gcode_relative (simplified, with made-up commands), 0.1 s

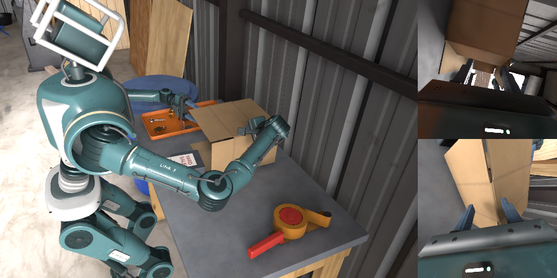R 545 -127 968, -2 75 -66, 0 66 75, 60. L 470 219 906, 42 -90 -11, 5 -10 99, 60. Base. Camera 56 -945 1609, 31 77 -56, 92 -38 -1

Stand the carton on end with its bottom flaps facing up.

T1 G91 G1 X-4.2 Y-1.8 Z-12.2 A7.4 B0.1 C-0.7 S59.6
T2 G91 G1 X14.1 Y0.7 Z0.5 A-1.4 B-0.7 C-3.6 S60.0
